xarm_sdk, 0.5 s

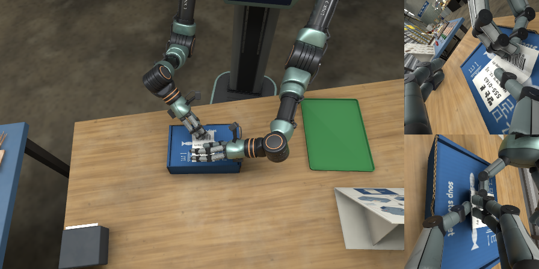R 595 -116 105, 40 66 -63, 75 16 64, 0, tips 0 -7 145, 12 7 146, -12 5 147. L 663 -103 125, 5 -94 -33, -66 22 -72, 81, tips 0 45 145, 12 -53 146, -12 -53 147. Base. Camera 987 5 922, -42 -13 -90, -20 98 -5
right.set_servo_cartesian([595.3, -116.4, 105.1, 134.6, -25.9, 125.7])
right.set_gripper_position(0)
right.move_thumb(0.0, -7.4, 144.7)
right.move_index(11.5, 6.7, 145.9)
right.move_middle(-11.5, 5.5, 146.5)
left.set_servo_cartesian([663.0, -102.7, 125.1, -115.0, -37.8, -161.0])
left.set_gripper_position(548)
left.move_thumb(0.0, 45.4, 145.5)
left.move_index(11.5, -52.9, 146.4)
left.move_middle(-11.5, -53.0, 146.5)
base.move(0.0, 0.0, 0.0)

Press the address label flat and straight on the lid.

right.set_servo_cartesian([596.5, -115.8, 105.6, 134.5, -26.1, 125.8])
right.set_gripper_position(1)
right.move_thumb(0.0, -0.4, 141.2)
right.move_index(11.5, 2.0, 143.4)
right.move_middle(-11.5, -0.6, 143.8)
left.set_servo_cartesian([661.0, -98.5, 102.3, -115.4, -37.3, -160.4])
left.set_gripper_position(668)
left.move_thumb(0.0, 64.4, 143.7)
left.move_index(11.5, -52.6, 146.1)
left.move_middle(-11.5, -52.7, 146.3)
base.move(0.0, -0.1, 0.0)
